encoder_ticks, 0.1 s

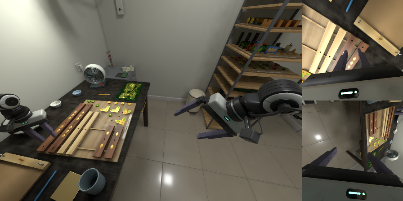R joints 99 61 -96 127 -87 54 -91, 425 -111 247, 26 50 -83, 33 76 56, 128. L joints 78 88 -96 80 92 -72 34, 362 608 85, 0 0 -100, -66 75 1, 40. Torso joints 369. Base. Camera 154 11 597, 75 10 -65, 14 -99 0
3171,2747,952,3488,1056,2667,1016,128,2933,3044,959,2962,3098,1224,2433,40,369,0,0,2048

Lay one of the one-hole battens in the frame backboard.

3170,2747,952,3488,1055,2666,1015,128,2948,2982,952,2947,3089,1217,2289,40,370,0,0,2048
